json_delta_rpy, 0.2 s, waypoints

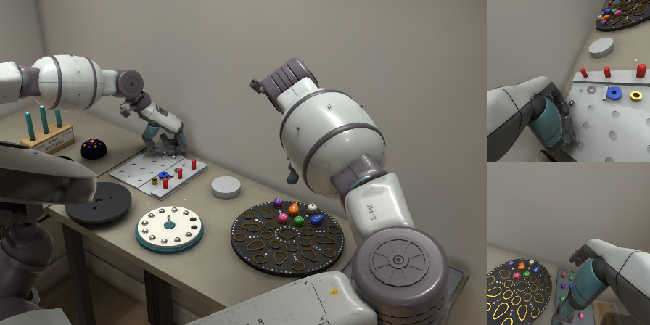R 791 27 279, 0 0 -100, 100 0 0, 119, tips 21 -14 152, 30 130 154, 6 130 155. L 756 630 8, -6 3 -100, -88 47 7, 1, tips 24 -42 133, 27 -73 135, 9 -54 89. Camera 20 -719 962, 51 67 -54, 80 -60 2

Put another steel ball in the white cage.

{"right": {"position": {"x": 0.1, "y": 0.0, "z": 0.0}}, "left": {"position": {"x": -0.1, "y": 0.1, "z": 3.0}, "rotation": {"roll": 0.1, "pitch": 0.1, "yaw": 0.0}, "grip": 0.00, "thumb": {"thumb_x": -0.1, "thumb_y": -2.6, "thumb_z": -1.6}, "index": {"index_x": -0.1, "index_y": 2.6, "index_z": -1.2}, "middle": {"middle_x": 0.0, "middle_y": 0.0, "middle_z": -4.0}}}
